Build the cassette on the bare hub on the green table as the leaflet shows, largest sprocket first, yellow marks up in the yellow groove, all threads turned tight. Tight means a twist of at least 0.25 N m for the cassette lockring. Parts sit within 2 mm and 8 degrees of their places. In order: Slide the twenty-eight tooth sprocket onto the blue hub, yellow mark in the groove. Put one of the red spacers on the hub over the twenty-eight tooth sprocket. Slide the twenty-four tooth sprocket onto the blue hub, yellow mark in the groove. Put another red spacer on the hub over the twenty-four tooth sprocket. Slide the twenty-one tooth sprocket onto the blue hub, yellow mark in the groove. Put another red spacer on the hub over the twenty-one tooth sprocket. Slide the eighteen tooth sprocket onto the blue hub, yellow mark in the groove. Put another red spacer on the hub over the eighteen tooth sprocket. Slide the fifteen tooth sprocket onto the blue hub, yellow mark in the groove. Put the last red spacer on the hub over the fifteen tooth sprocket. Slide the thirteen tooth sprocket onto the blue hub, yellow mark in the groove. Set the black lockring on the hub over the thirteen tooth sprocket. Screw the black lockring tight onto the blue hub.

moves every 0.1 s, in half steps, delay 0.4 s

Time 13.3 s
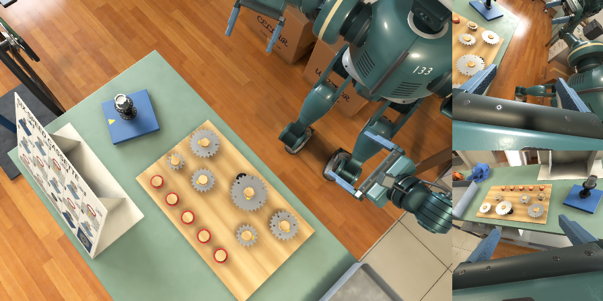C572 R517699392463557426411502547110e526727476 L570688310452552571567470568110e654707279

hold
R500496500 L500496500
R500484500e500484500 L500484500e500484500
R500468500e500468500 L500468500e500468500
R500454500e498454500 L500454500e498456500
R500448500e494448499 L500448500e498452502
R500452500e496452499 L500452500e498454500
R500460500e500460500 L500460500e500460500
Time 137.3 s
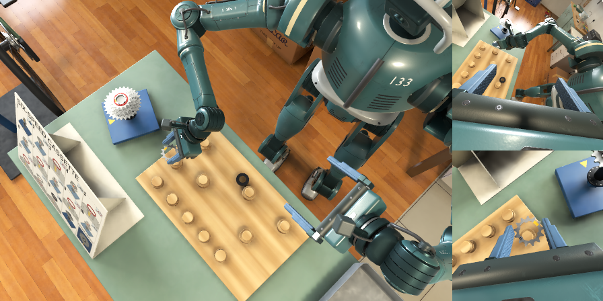C572 R459745329441578481469500595053e476699414 L538662287452552571567470568110e622681256

R455476550500464500500
R455478550500464500500
R453482549500462500500
R452486551500462500500
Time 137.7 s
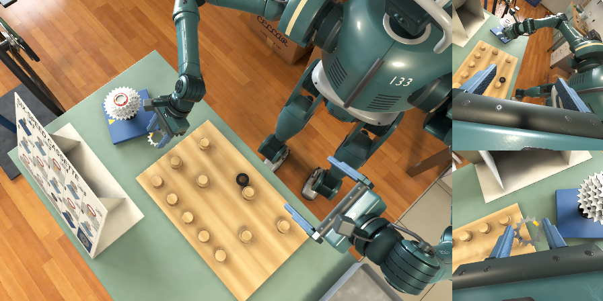C572 R450737338448578465444500583053e478687433 L538662287452552571567470568110e622681256

R452488551500464500500
R454492551500464500500
R454498553502464500500
R454504551502464500500
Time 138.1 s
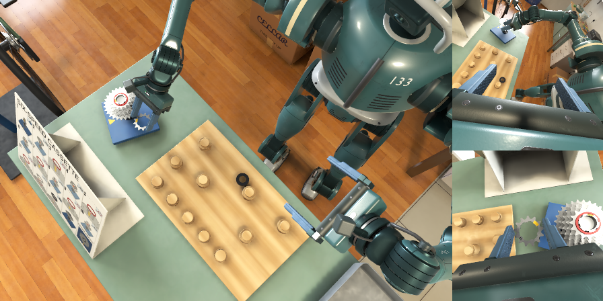C572 R439732349462579451422500562053e486676447 L538662287452552571567470568110e622681256

R459510546500464500500
R472516533500472502500
R486522517500482502500
R494516507
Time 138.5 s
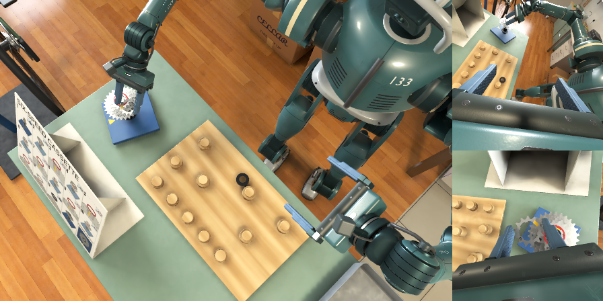C572 R430731358474579444410500543053e488674450 L538662287452552571567470568110e622681256

R498506502502496500500
hold
R500500498500500500500
hold
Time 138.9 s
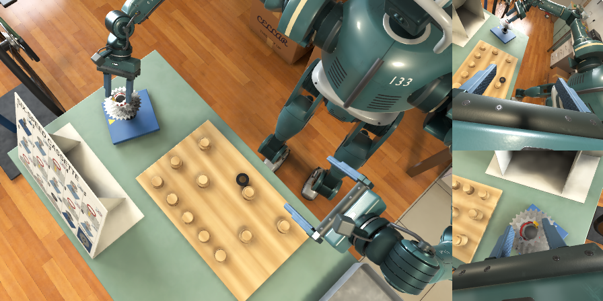C572 R423735365486578439403500523053e487676448 L538662287452552571567470568110e622681256

R502502500
R502504500
R502506500500498500500
R500506500
R498506500
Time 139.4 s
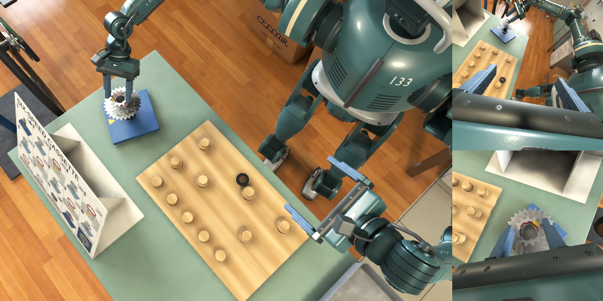C572 R423735365486578439403500522053e486676448 L538662287452552571567470568110e622681256

R500504500
hold
R502500500
hold
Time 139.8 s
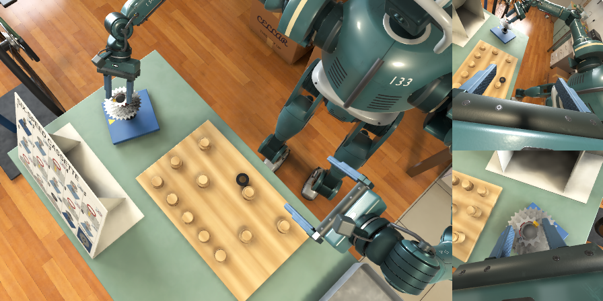C572 R423736366486578439402500522053e486676448 L538662287452552571567470568110e622681256

R500502502
hold
hold
R498500500
hold
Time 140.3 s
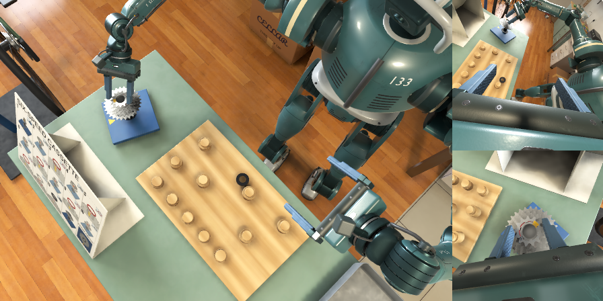C572 R423736365486578439402500522053e486676448 L538662287452552571567470568110e622681256

R498502498
R500502498
hold
R500502500
hold
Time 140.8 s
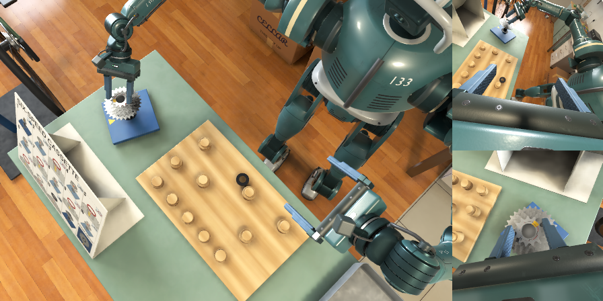C572 R423737366486578439402500522053e486676448 L538662287452552571567470568110e622681256

hold
R500502500500500500512
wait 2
R500500500
hold
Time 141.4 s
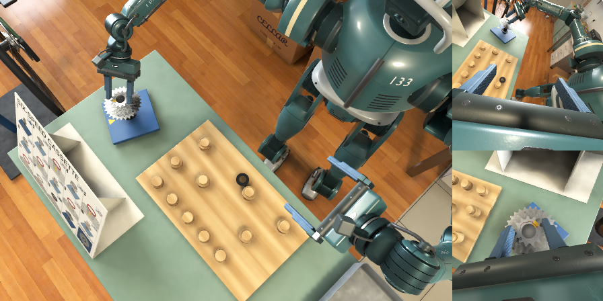C572 R423737366486578439402500522053e486676448 L538662287452552571567470568110e622681256

hold
R507480495502500498500
R519464488505500497500
R545466473504498499500
R570478458504496499495
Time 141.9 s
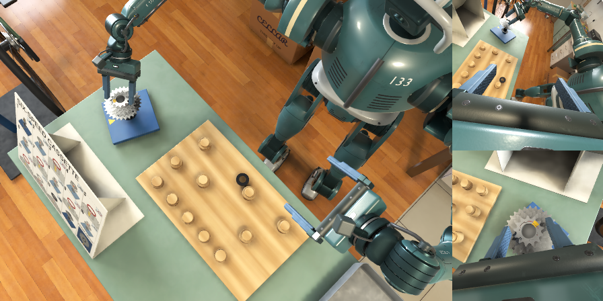C572 R423737366486578439402500522065e486676448 L538662287452552571567470568110e622681256

R585490447
R590498444498498500500
R594504445494496501500
R594508445494496501500
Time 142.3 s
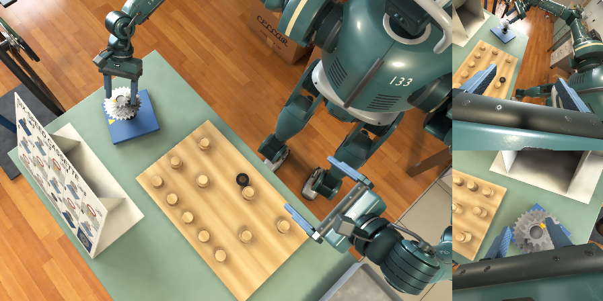C572 R428732363487580441402500521065e487675449 L538662287452552571567470568110e622681256

R594510445496496499500
R594512443
R592516442504496499500
R592518444511496496500
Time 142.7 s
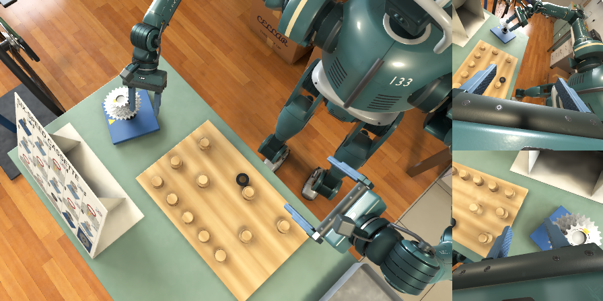C572 R447731352488579440402500519060e489672451 L538662287452552571567470568110e622681256

R592522444518496494500e460552440
R591522446524498493500e455552415
R590524446530498494500e454556392
R589528448534496493500
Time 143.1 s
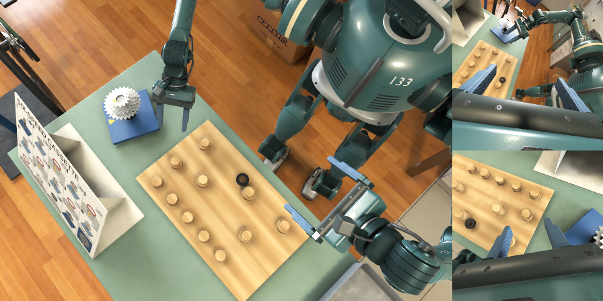C572 R470734340490580441401499516060e485678445 L538662287452552571567470568110e622681256

R584532451537496492500
R582534454539498492500
R581542456538498494500
R577548455536496495500
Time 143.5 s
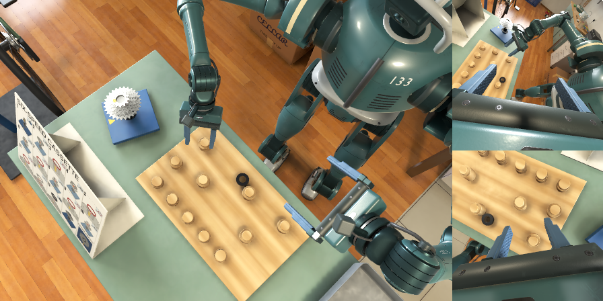C572 R487737331493589454401500514060e478687431 L538662287452552571567470568110e622681256

R567554463530496494500
R553556471524498495500
R532550484515498497500
R516540493508498500500
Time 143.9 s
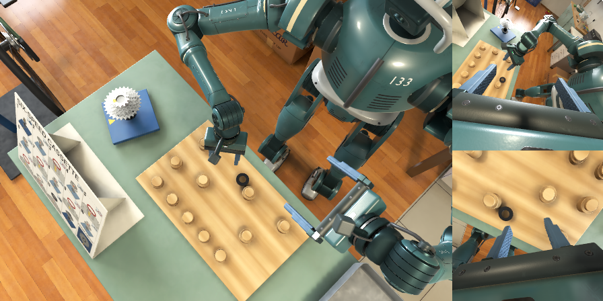C572 R504745321497598480401500512060e474698402 L538662287452552571567470568110e622681256

R505524497
hold
R500500500500500500500
hold
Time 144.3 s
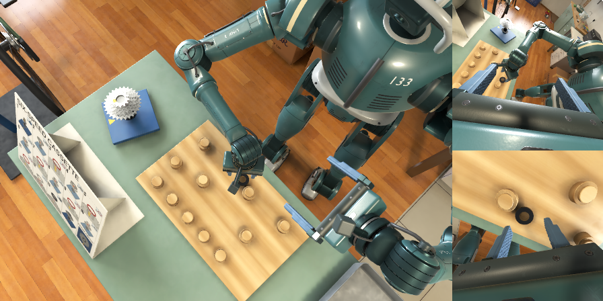C572 R516757315500600499401500510060e480706382 L538662287452552571567470568110e622681256

R500502500
R501512494
R502524490
R501528494
R500524498
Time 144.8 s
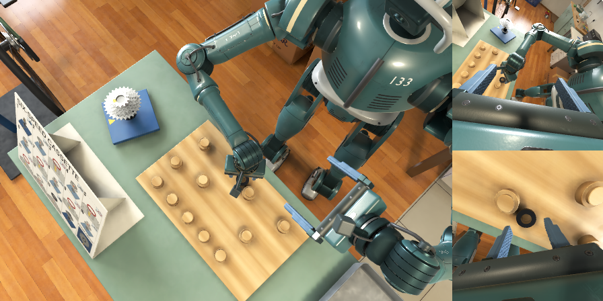C572 R516759315500600500400500510060e480706382 L538662287452552571567470568110e622681256

R500516500
R500510500
R500506500
R500504500
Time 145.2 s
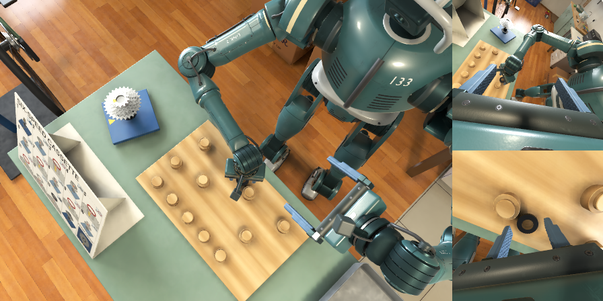C572 R516764313500600500400500510060e481708381 L538662287452552571567470568110e622681256

hold
hold
R500500500500500500469
hold
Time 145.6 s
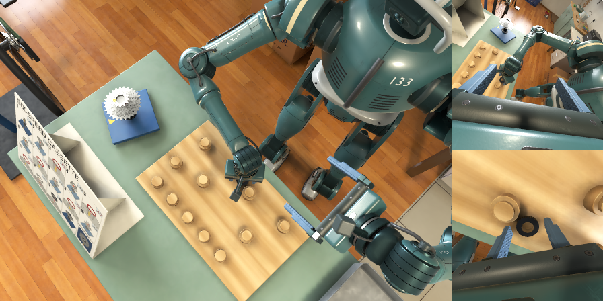C572 R516766313500600500401500510060e482709381 L538662287452552571567470568110e622681256

hold
hold
hold
hold
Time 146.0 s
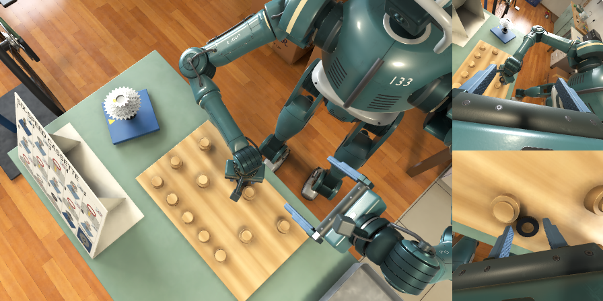C572 R516766313500600500401500510051e482709381 L538662287452552571567470568110e622681256

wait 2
R500480500
R498460502500496500500
R487438505500492500500
R475428513500490498500
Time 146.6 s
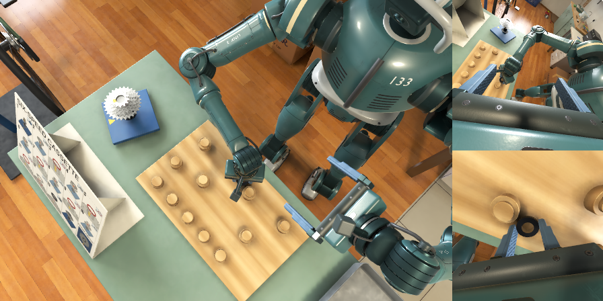C572 R516766313500600500401500510040e482709381 L538662287452552571567470568110e622681256

R456426525500488498500
R441432536500486500500
R429440544500484500500
R422450547500484500500
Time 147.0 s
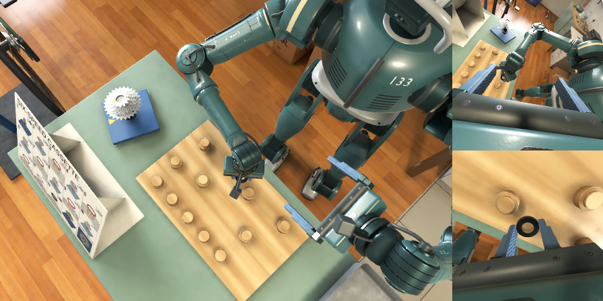C572 R515756314500600500400500506040e480706382 L538662287452552571567470568110e622681256

R418458550500484500500
R415464551500484500500
R415470553500486500500
R413472553502486500500
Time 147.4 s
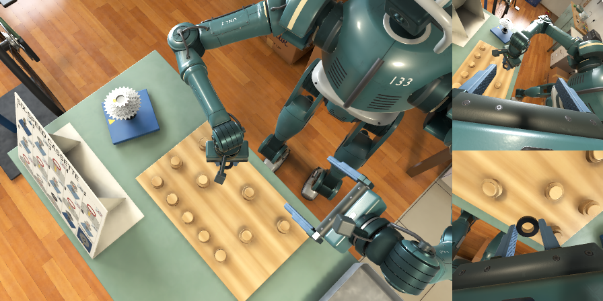C572 R501742322500600500400500495040e475697391 L538662287452552571567470568110e622681256

R412476555502484500500
R412480555500484500500
R412482555500486500500
R412484555500486502500
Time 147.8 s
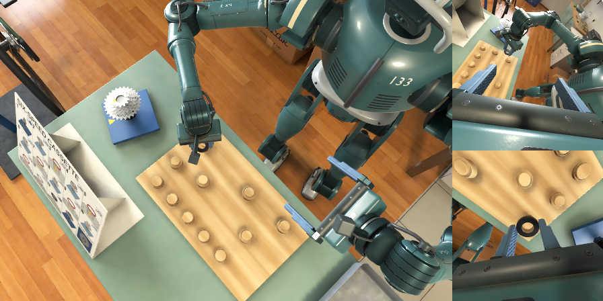C572 R483735333500600499401500484040e473691406 L538662287452552571567470568110e622681256

R412488555500484502500
R412490555500484500500
R412492555500484500500
R412494555500484502500
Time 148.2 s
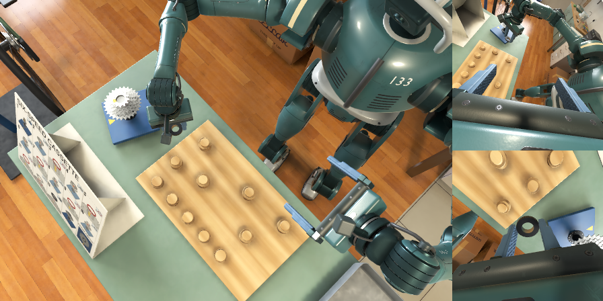C572 R462731345500600500404500472040e474686420 L538662287452552571567470568110e622681256

R412498557502484502500e502490509
R414502555502486502500e500490502
R424506549500486500500
R436510541500488500500
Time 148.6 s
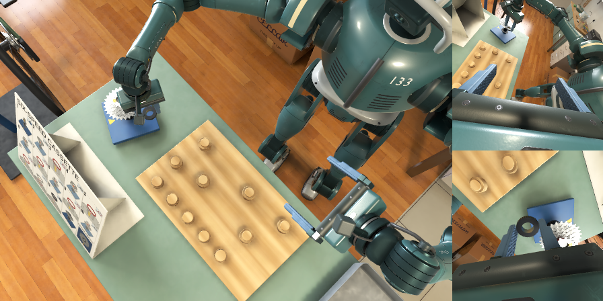C572 R443729356500600500408500461040e475684424 L538662287452552571567470568110e622681256

R457516528502492502500
R476520515502494502500
R490514506
hold
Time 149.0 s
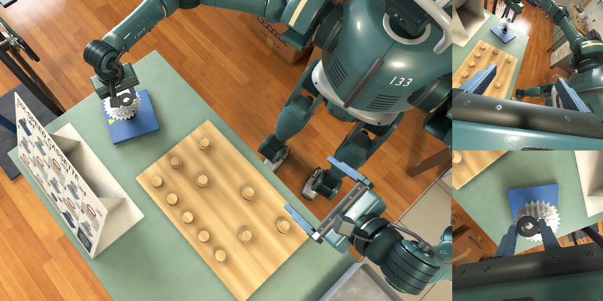C572 R427730365501600500412501453040e475683424 L538662287452552571567470568110e622681256

R500502500
hold
R500500500
hold
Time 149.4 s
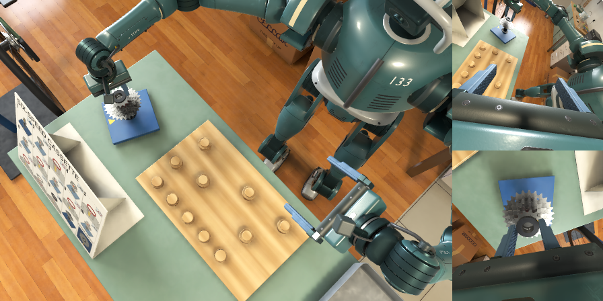C572 R423733368500600500414500449040e475683423 L538662287452552571567470568110e622681256

R500500500
R500504500
R500508500
hold
R500504498
hold
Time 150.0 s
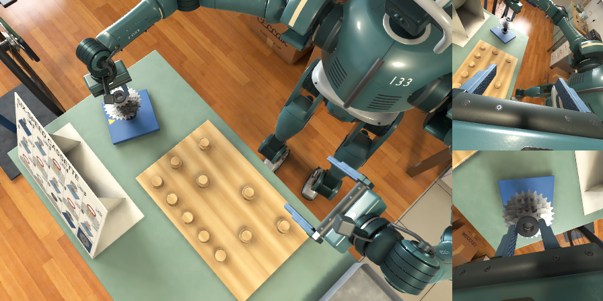C572 R423733368500600500414500449040e475683423 L538662287452552571567470568110e622681256

hold
R500500502
R499500504
hold
